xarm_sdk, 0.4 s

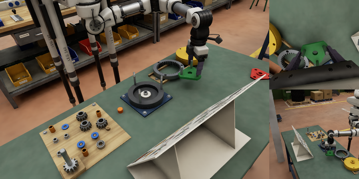R 723 231 102, -1 0 -100, 86 -51 -1, 85. Base. Camera 1132 -438 591, -62 46 -63, 64 76 -8
arm.set_servo_cartesian([722.6, 231.3, 102.4, -179.6, 0.1, 59.3])
arm.set_gripper_position(653)
base.move(0.0, 0.0, 0.0)

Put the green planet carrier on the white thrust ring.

arm.set_servo_cartesian([674.0, 178.9, 156.3, -179.7, -0.1, 59.4])
arm.set_gripper_position(563)
base.move(-0.1, 0.1, 0.0)
